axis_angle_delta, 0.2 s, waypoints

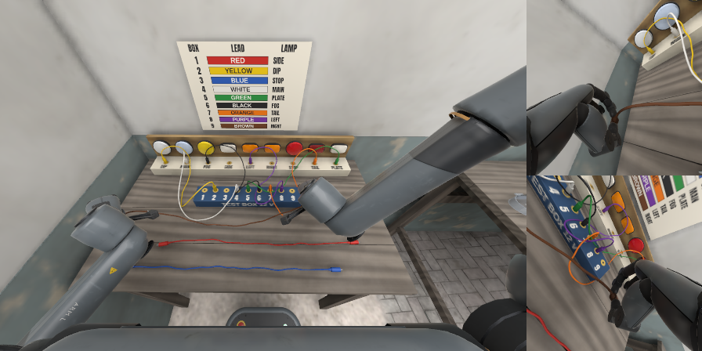R 436 -160 135, 1 -39 -92, 98 16 -6, 0, tips 15 34 108, 25 57 110, 6 45 62, -14 43 56. L 381 440 145, 4 38 -92, -76 -59 -27, 1, tips 16 -34 107, 25 -58 109, 6 -45 64, -14 -43 56. Base. Head 0 49. Camera 128 0 631, 66 0 -75, 0 -100 0

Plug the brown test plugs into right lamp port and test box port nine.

right position: 1.3 -0.9 0.5; rotation: 0.69 0.51 0.50 1.5; thumb: 0.4 1.1 -0.5; index: -0.1 -1.2 -0.8; middle: 0.0 0.0 0.0; ring: 0.0 0.0 0.0
left position: 2.0 -1.7 0.4; rotation: -0.77 -0.48 0.42 1.7; gripper: 0.0; thumb: 0.2 -0.9 -0.4; index: -0.1 1.0 -0.5; middle: 0.0 0.0 0.0; ring: 0.0 0.0 0.0
base: 0.0 0.0 0.0
head: 0.1 0.0
